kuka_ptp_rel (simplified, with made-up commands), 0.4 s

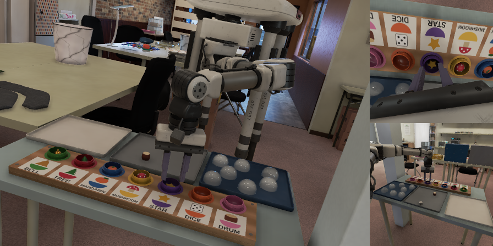R joints -56 99 97 83 -100 -84 -59, 806 151 53, 0 0 -100, 54 -84 0, 34. Torso joints 511. Base. Camera 1405 417 411, -87 -38 -32, -45 88 17

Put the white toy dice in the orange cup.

PTP_REL {A1 -6.43, A2 3.62, A3 -1.66, A4 15.89, A5 -1.73, A6 1.42, A7 -17.08}
GRIP(26.7)
